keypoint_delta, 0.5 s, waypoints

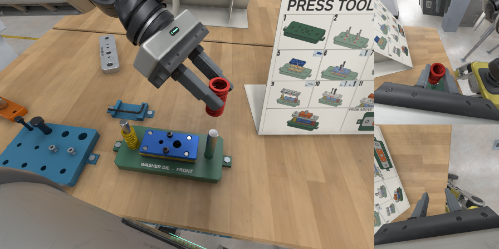R 364 188 49, 0 100 1, 8 1 -100, 41. L 50 202 204, 73 55 -41, -49 1 -87, 30. Base. Head 20 54. Camera 405, 0 81 58, 100 0 0

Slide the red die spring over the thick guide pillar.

R500500500 L503535486497498500491499480
